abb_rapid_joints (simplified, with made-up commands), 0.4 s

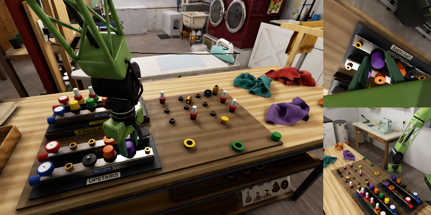R joints -9 18 134 0 28 -71, 571 77 948, 0 0 -100, -98 18 0, 40. Torso joints 552. Base. Camera 272 -136 1367, 76 27 -59, 33 -94 0
MoveAbsJ [-8.6,18.1,133.6,0.2,28.3,-71.2], v10, fine, tool0;
g_MoveTo 39.7;
Set_torso [551.7];
Set_base [0.0,0.0,0.0];

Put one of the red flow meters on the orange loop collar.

MoveAbsJ [-8.3,16.2,131.9,0.1,31.9,-71.4], v80, fine, tool0;
g_MoveTo 43.7;
Set_base [0.0,0.1,0.0];
